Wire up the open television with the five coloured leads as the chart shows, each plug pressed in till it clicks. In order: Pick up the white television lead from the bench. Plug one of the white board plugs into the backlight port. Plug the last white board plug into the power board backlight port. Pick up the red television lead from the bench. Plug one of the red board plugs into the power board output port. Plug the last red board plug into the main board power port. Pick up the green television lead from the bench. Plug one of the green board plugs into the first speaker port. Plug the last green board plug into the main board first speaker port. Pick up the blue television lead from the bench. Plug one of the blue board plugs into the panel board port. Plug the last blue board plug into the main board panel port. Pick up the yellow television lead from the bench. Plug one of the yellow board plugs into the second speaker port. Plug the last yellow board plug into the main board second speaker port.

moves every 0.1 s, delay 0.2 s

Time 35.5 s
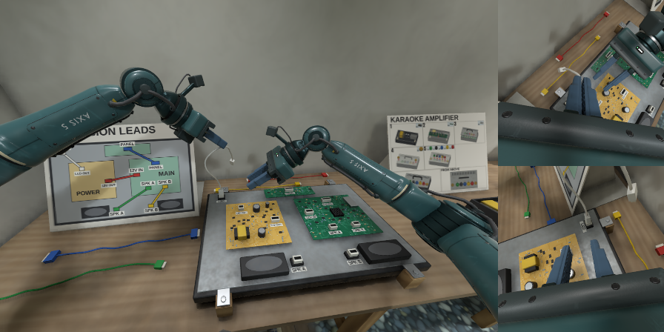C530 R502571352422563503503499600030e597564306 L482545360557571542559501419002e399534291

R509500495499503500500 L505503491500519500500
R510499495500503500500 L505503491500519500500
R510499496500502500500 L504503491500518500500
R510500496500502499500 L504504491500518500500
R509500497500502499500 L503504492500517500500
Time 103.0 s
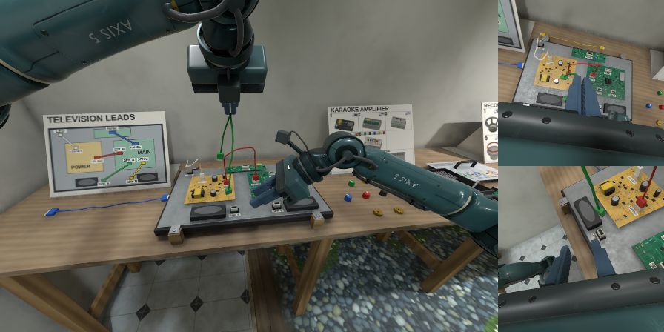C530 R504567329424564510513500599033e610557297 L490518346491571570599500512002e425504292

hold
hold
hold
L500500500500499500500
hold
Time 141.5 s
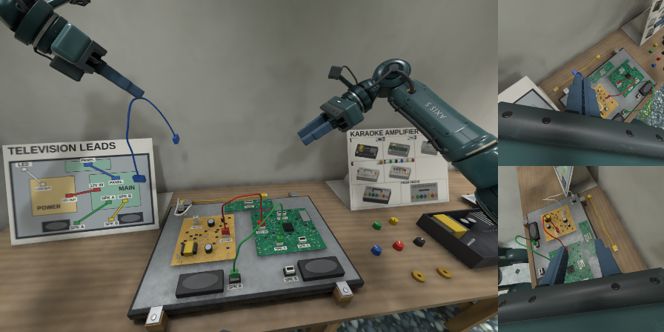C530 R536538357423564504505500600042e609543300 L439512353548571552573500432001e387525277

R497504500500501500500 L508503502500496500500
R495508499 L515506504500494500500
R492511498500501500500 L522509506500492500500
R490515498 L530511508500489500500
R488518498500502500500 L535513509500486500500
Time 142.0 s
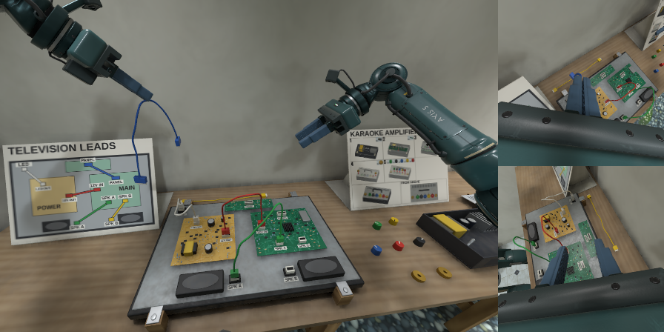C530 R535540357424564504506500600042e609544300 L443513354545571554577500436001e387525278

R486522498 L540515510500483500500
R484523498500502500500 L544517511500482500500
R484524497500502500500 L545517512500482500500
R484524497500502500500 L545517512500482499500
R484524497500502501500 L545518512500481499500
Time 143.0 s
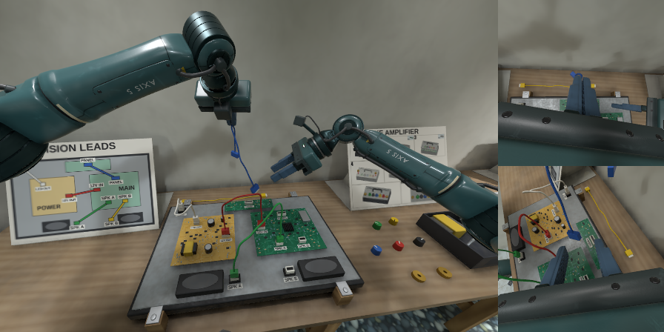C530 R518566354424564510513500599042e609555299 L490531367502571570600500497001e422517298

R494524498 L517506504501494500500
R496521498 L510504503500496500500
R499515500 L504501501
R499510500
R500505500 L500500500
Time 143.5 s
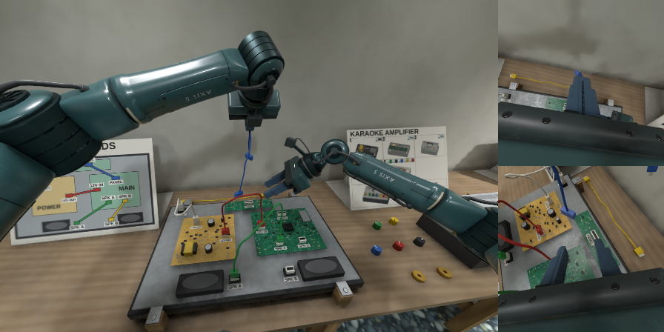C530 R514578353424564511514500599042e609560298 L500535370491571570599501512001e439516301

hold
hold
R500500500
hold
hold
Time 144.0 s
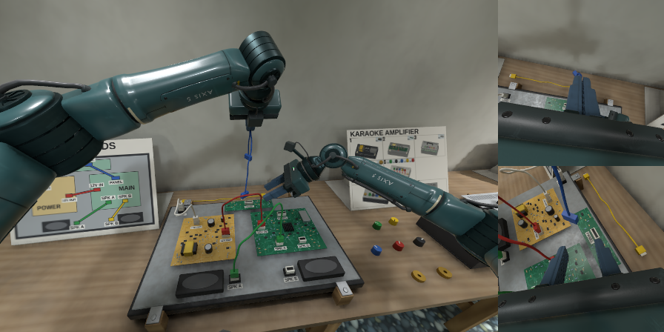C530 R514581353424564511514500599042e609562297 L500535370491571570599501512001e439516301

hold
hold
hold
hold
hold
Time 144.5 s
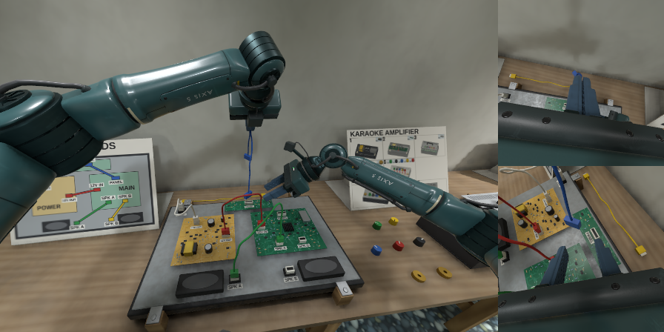C530 R514581353424564511514500599042e609562297 L500535370491571570599501512001e439516301

hold
hold
hold
hold
hold
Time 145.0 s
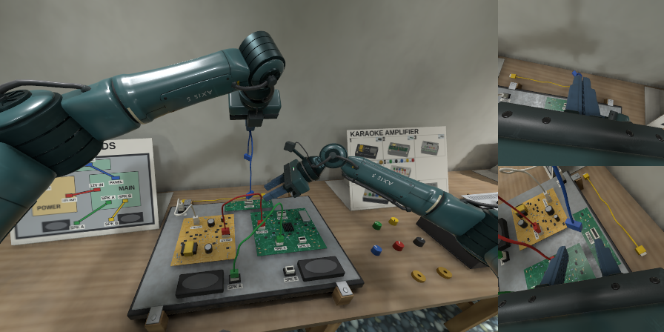C530 R514581353424564511514500599042e609562297 L500535370491571570599501512001e439516301

hold
hold
hold
hold
R497500501500492500500
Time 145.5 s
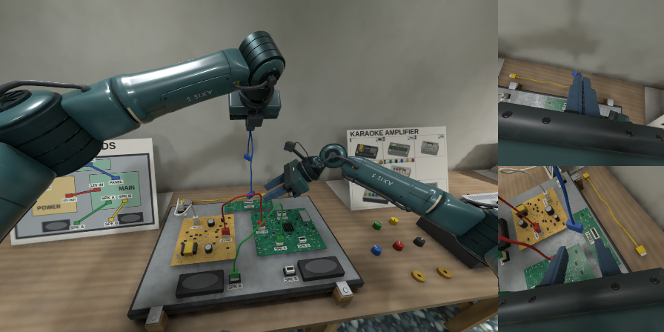C530 R514581353424564511514500599042e609562297 L500535370491571570599501512001e439516301

R494501502500484500500
R492501503500482500500
R492501502500482499500
R492501502500481499500
R493501502500481500500
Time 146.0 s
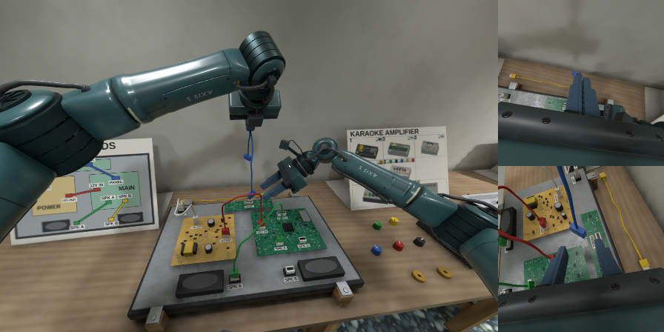C530 R511582354423564494492500600042e603563302 L500535370491571570599501512001e439516301

R492502501500482500500
R491502501500482500500
R489501498500482501500
R487501495500482502500
R486501493500482503500
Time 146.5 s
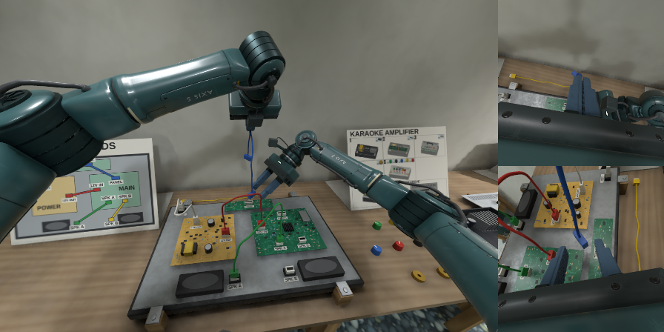C530 R507582355429564469460500592042e587562312 L500535370491571570599501512001e439516301

R486501494500483503500
R491501496500490502500
hold
hold
hold
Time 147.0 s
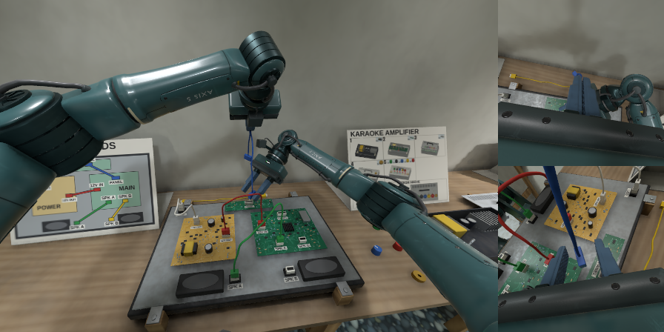C530 R501583352439560449435497576042e572560317 L500535370491571570599501512001e440516301

R503501501
R505500501500500500460
R504500501500500500460
R502500500500500500462
hold
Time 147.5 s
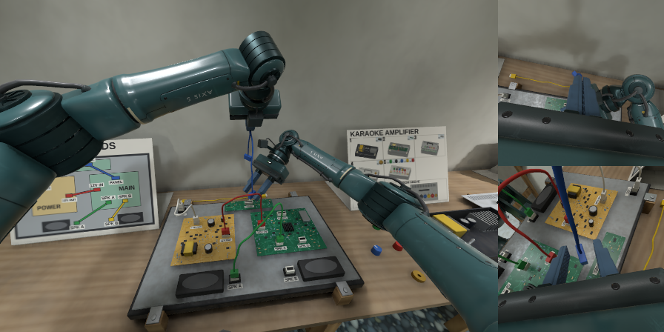C530 R502583353439560449435497576033e573560317 L500535370491571570599501512001e439516301

R500500500
hold
hold
hold
R500500500500501500500 L500501500
R499503501500507499500 L499509501
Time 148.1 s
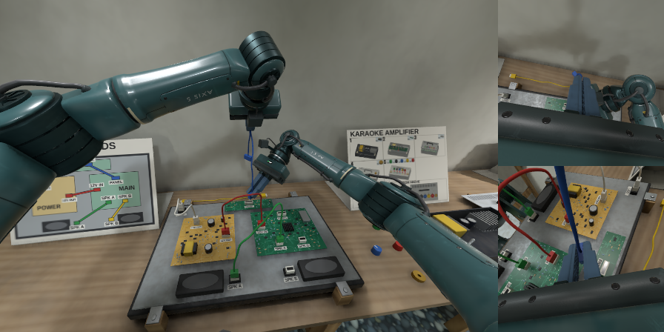C530 R502583353439560449435497576009e573560317 L500535370491571570599501512001e439516301

R498506502500513499500 L497517502
R498507502500515499500 L496520503
R498507502500515499500 L497519503
R498507502500515499500e521504492 L498512502500500499500
R498507502500515499500
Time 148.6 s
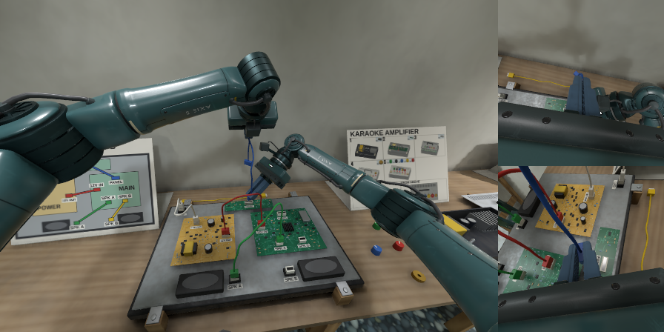C530 R501585353431562462450498587009e580563314 L499542371491571570599501512001e437519302

R498506502500515499500
R499507502500515499500
R499507502500515499500
R498507502500514499500
R499504501500509500500
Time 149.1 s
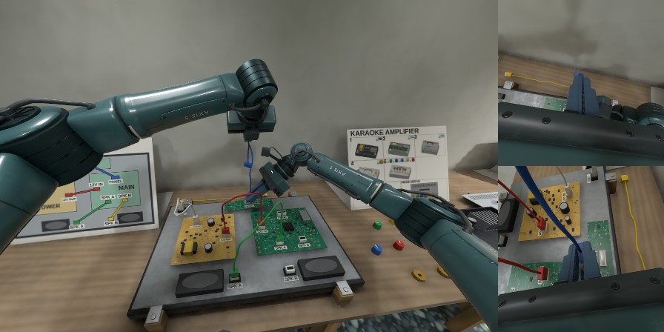C530 R500589354425563483478499597009e590565309 L498544371492571570599500512001e436520302

hold
R500500500
hold
R500500503 L500500502
R499501516 L499501510
R498502526500500502500 L498503519
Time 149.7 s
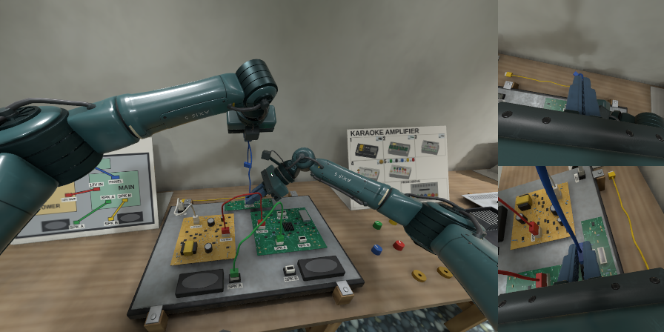C530 R500590355423564491488500599009e594566307 L498544371492571570599500512001e436520302

R499503519 L498504519
R500503507500500500500 L499504512
R500503500 L500503505
R499504499 L500503502
R499504500 L500504500
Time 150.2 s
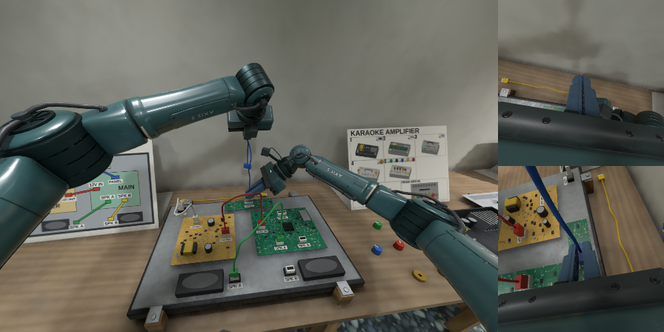C530 R499591363422562491488500599009e588566310 L498545378492571570599500512001e439522302

R499504500 L500504499
R499504499 L500504500
R499504499 L500504500
R500504500
R500504500
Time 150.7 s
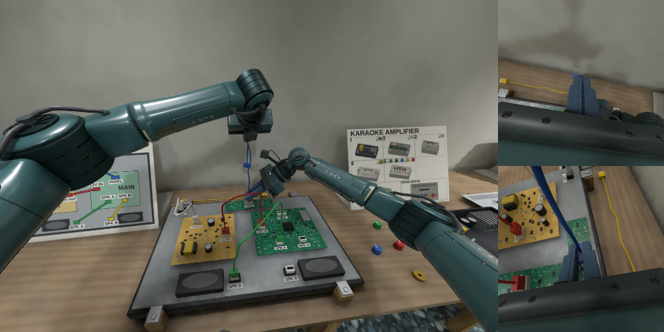C530 R499593363422562491488500599009e588567310 L498547379492571570599500512001e439523303

R502504500
R504504500
R505504500
R504505500
R503506500
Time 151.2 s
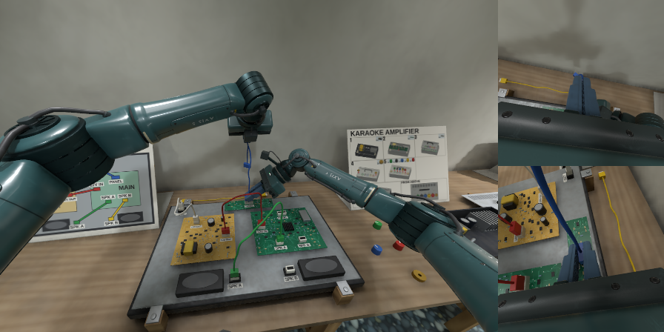C530 R499594363422562491488500599009e588567309 L498548379492571570599500512001e439523303

R501507500
R499508500
R498509500
R498510499
R498510499
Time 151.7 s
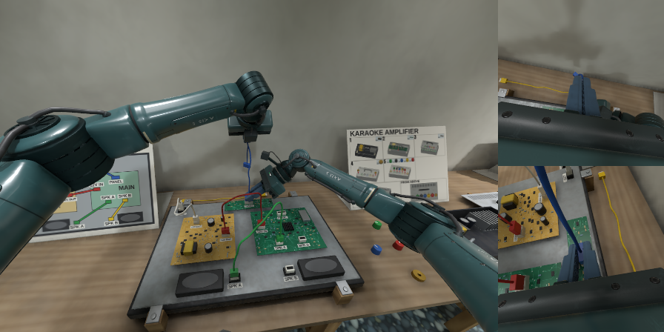C530 R499594363422562491488499599009e588568310 L498548379492571570599500512001e439523303

R500511500
R502512500
R501512500
R500510500
R499510500
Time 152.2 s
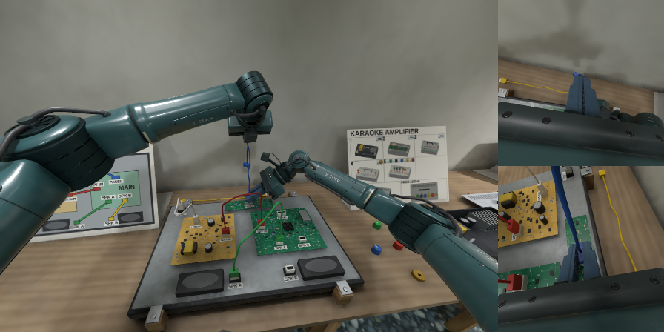C530 R499595363422561491488499599009e588568309 L498548379492571570599500512001e439523303

hold
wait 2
L500501502
L500502503
hold
hold
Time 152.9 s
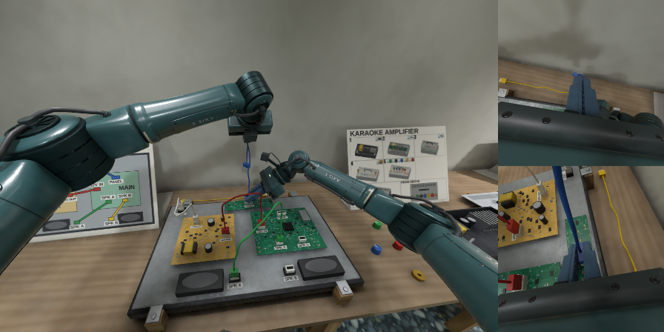C530 R499595363422562491488499599009e588568310 L498548379492571570599500512001e439523303

hold
R500512500
R501513501
R500514501 L499501501
R499515501
hold
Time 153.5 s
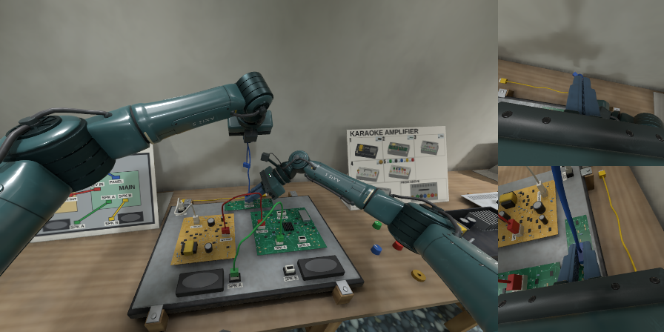C530 R499595363421561491488499599009e588568310 L498548379492571570599500512001e439524304

hold
hold
R501509501
R501503501
R502501501
R503499501
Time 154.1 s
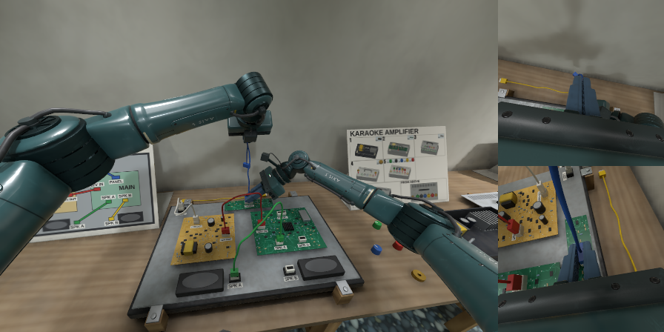C530 R499595363422561491488500599009e588568309 L497548379492571570599500512001e439523303

R504498501
hold
hold
R502500501
R500501501500500500512
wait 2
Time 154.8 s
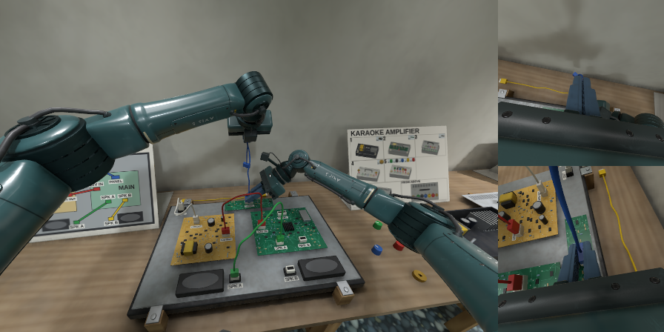C530 R499595362422562491488500599009e588568309 L497548379492571570599500512001e439523303

hold
hold
R504498500
R510494501
R517490501 L501500499500502500500
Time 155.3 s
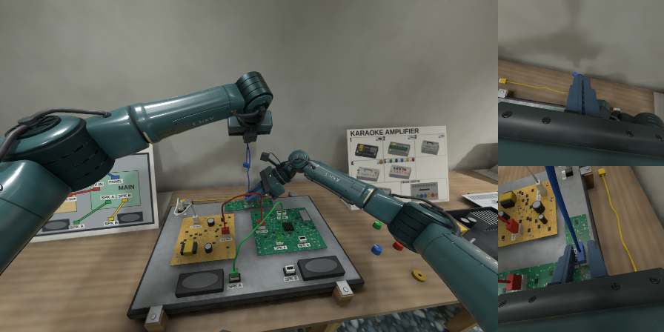C530 R499595363422562491488500599021e588568309 L497548379492571570599500512001e439523303

R521488500500501500521 L502501497500504500500
R522488498 L503502494500508500500
R521489496500502499500 L504502491500513500500
R516492494499502499500 L505502489500516500500
R512494492499502500500 L506503487500518500500
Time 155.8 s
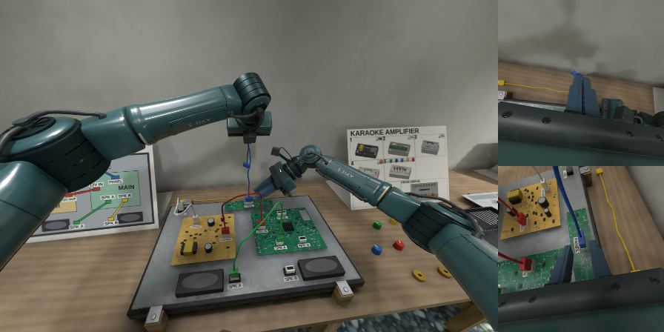C530 R508590363422562492489500599030e594566307 L498549378496571571600500505001e436524303

R511496491500503500500 L507504487500518500500
R512496491500503500500 L507503487500518500500
R512495491500503500500 L507503486500519500500
R512495492500503500500 L506503487500519500500
R512495492500502500500 L506502487500519500500
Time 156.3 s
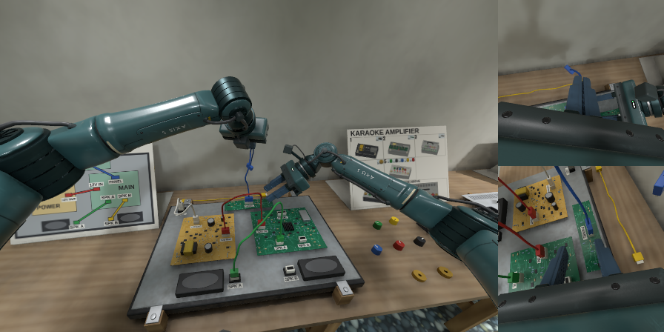C530 R516587358422563495494500600042e603564302 L502550371520571568596500472001e425528302

R511496491500502500500 L507503486500519500500e487506497
R512496491500503500500 L507503487500519499500
R512496492500503499500 L506503487500518499500
R512497492499502499500 L506504486500518500500
R512499491499502500500 L507503486500519500500
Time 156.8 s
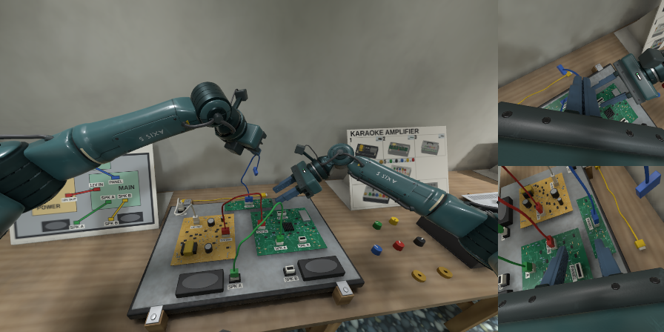C530 R523584353422563500500500600042e611562295 L506552364543570556579500439001e417532300

R512500491500503500500 L506503487500519500500
R512500492500503500500 L506503487500519500500
R512499492500503500500 L506503486500519500500
R512500491500503500500 L506503486500518500500
R511500491500502500500 L506503486500519500500
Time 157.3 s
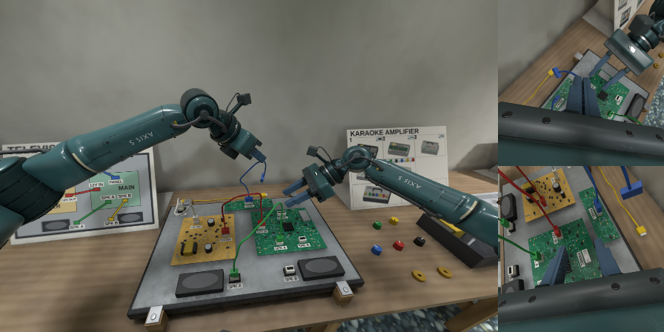C530 R529583349423564504505500600042e617560289 L509554356560571537552500415001e414538300

R511499492500502500500 L506503487500519500500
R512499492500503499500 L506503487500519500500
R512500491500503499500 L506502487500518500500
R511500492500502500500 L505503487500516500500
R509500493499502500500 L504503490500514500500
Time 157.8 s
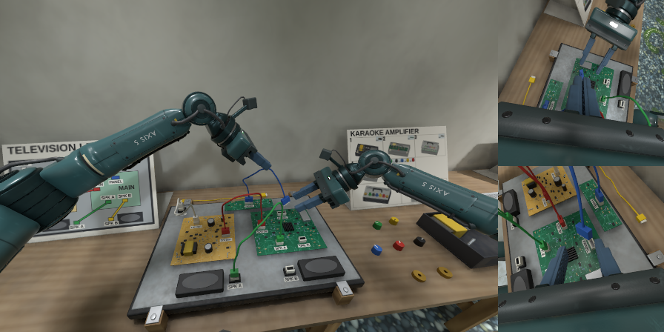C530 R536583344424564508511500599042e623557281 L513556348570571513518500402001e417543301

R506500495 L503502493500510500500
R504500498500501500500 L502501495500506500500
L501500498500503500500
hold
L500500500
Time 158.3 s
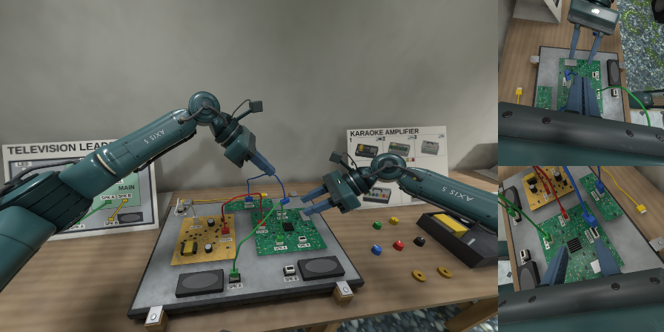C530 R540583341424565510514500599042e626555276 L515557343571571497495500400001e421545302

hold
hold
hold
hold
L500500499
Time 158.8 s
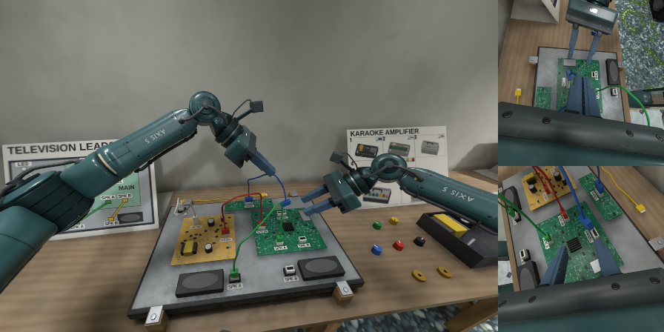C530 R540583341425565511514500599042e626555276 L515557343571571496495500400001e421545302

hold
hold
hold
hold
hold
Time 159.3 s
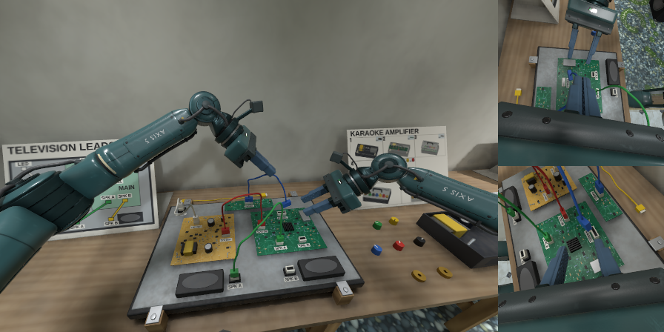C530 R540583341425565511514500599042e626555276 L515557343571571496495500400001e421545302

hold
hold
R494501503500494500500
R489503507500488500500
R486504509500485500500
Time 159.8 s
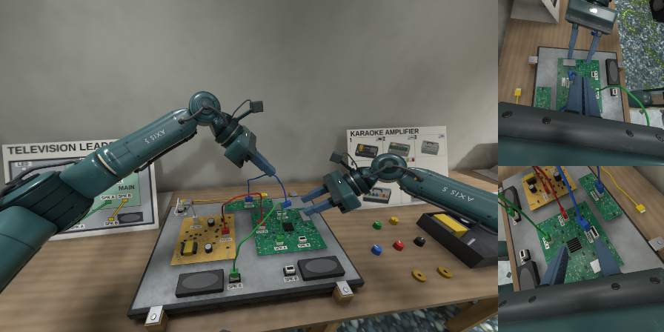C530 R540583341425565511514500599042e626555276 L515557343571571496495500400001e421545302

R486503508501486499500
R484502505502487496500
R483503502504489493500
R482502500505491491500
R484501499505493491500
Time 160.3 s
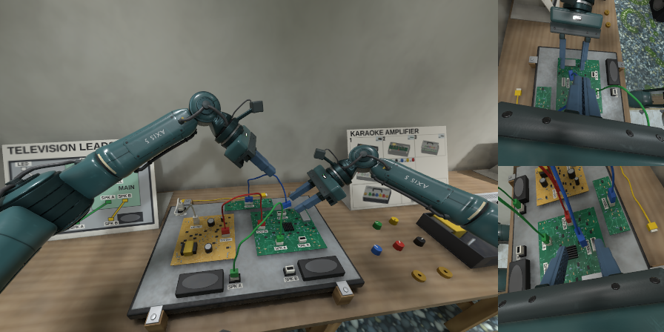C530 R533585345426567492489499599042e617561289 L515557343571571496495500400001e421545302

R490501499504495494500
hold
R500500499500500500500
hold
R500500500500500500460
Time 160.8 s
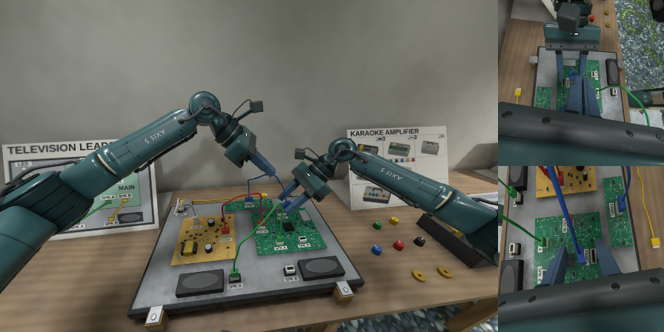C530 R527585344435576490477494597042e611560296 L515557343571571496495500400001e421545302

R500500500500500500460
R500500500500500500460
hold
hold
hold
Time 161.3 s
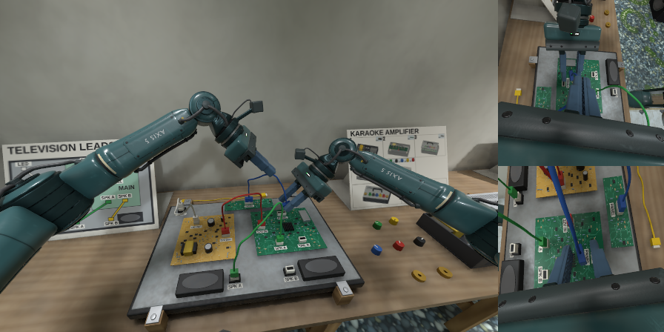C530 R527585344435576490477494597023e611560296 L515557343571571496495500400001e421545302

hold
hold
R499501500499501501500 L500502499
R499505498497503504500e505502494 L499512495
R500509495495506508500e510504488 L498522492
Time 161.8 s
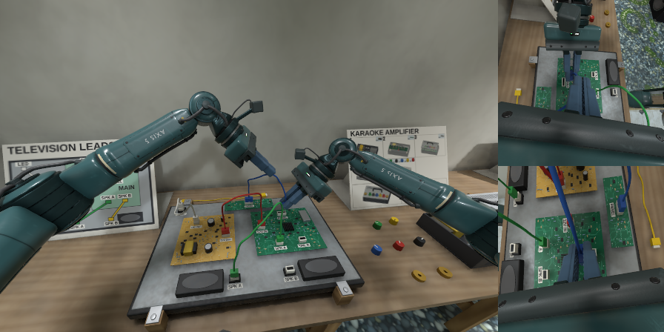C530 R526585344435575490477494597009e611560296 L515557343571570496495500400001e421545302

R500510494495507510500 L498516494
R499509494495506510500
R500506496497504506500 L500500500
R500502499
hold
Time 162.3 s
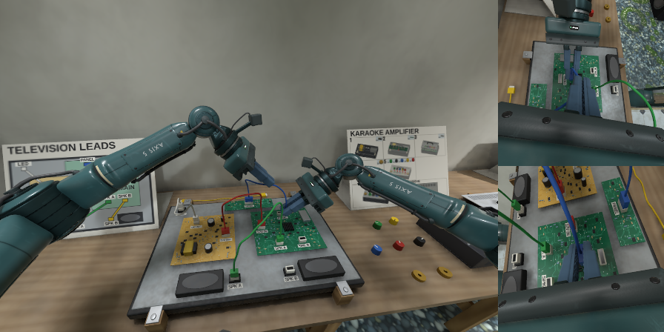C530 R526590342424565490487500599009e615563290 L515563340571570496495500400001e418549301

hold
R499502516500500501500 L499502511
R498503528500499502500 L498503520
R498504520500499502500 L498504519
R499504507 L498504513
R500503500 L499504505
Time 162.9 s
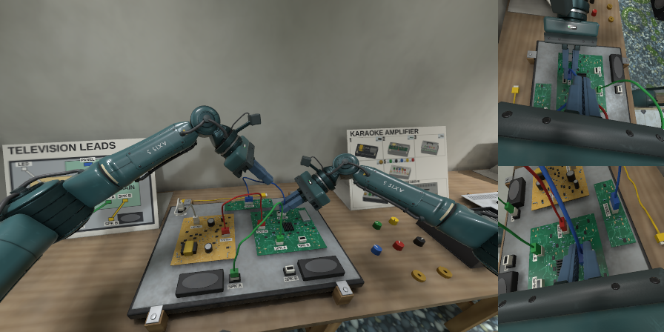C530 R526591348422562490488500599009e612565293 L514564345571571496495500400001e420549302

R499504499 L500504502
R499504499 L500504501
R499504499 L500504500
R499504499 L500504500
R499503500 L500504500
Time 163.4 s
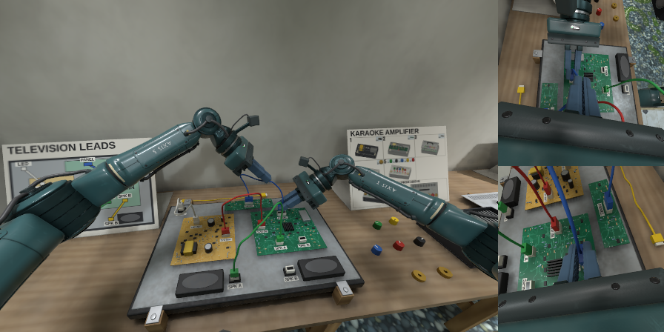C530 R525593349422562491488500599009e611566294 L513566348571571496494500400001e422550302

R499504499
R500504499
R502504500
R504504500
R505504500
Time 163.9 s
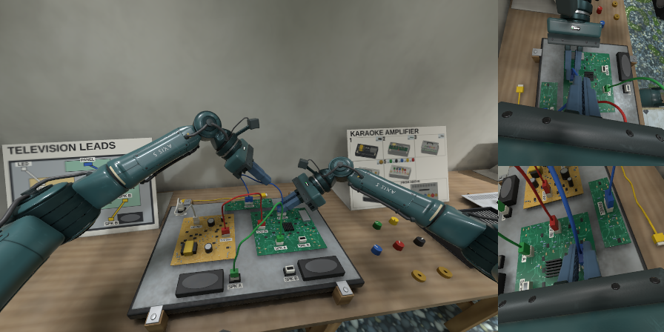C530 R525594349422561491488499599009e611566294 L513568348571571496494500400001e422551302

R505504500
R503505500
R501506500
R499508499
R498509499
R497510499
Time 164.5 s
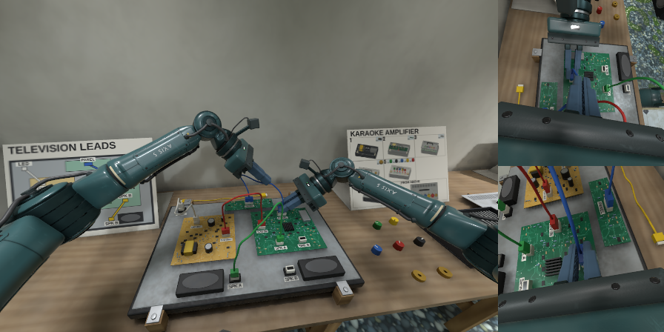C530 R525594350421561491488499599009e611567294 L513567348571571496495500400001e422551302

R498510499
R500510499
R502511499
R501510499
R500509499
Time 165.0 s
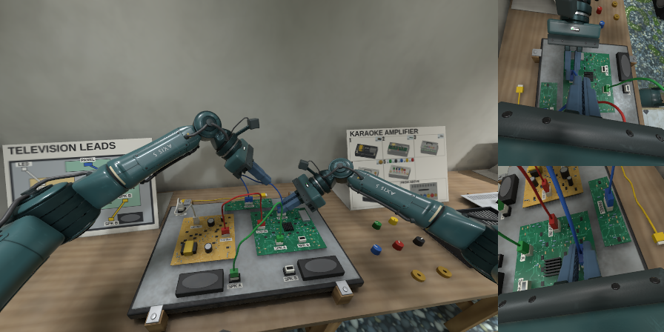C530 R525595350421561491488499599009e611567294 L513567348571571496495500400001e422551302

hold
hold
R501511500
R501513500
R500514500
R499515500
